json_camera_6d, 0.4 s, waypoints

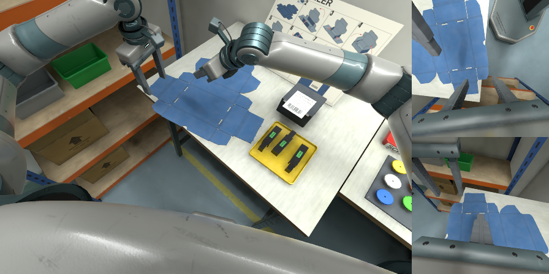R -25 -213 652, -52 -3 86, 65 -66 37, 0. L -169 -181 641, 3 44 90, -52 77 -37, 70. Base. Head 12 60. Camera 609, 0 -49 -87
{"right": {"position": [-0.025, -0.213, 0.652], "rotation": [-0.552, -0.753, -0.357, 0.655, -0.657, 0.374], "gripper": 0.000}, "left": {"position": [-0.169, -0.181, 0.641], "rotation": [0.856, 0.451, -0.252, -0.516, 0.774, -0.366], "gripper": 0.070}, "base": [0.000, 0.000, 0.000], "head": [0.213, 1.054]}

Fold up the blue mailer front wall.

{"right": {"position": [-0.025, -0.178, 0.714], "rotation": [-0.552, -0.753, -0.358, 0.655, -0.657, 0.373], "gripper": 0.000}, "left": {"position": [-0.169, -0.146, 0.702], "rotation": [0.856, 0.451, -0.252, -0.516, 0.775, -0.366], "gripper": 0.070}, "base": [0.000, 0.000, 0.000], "head": [0.213, 1.054]}
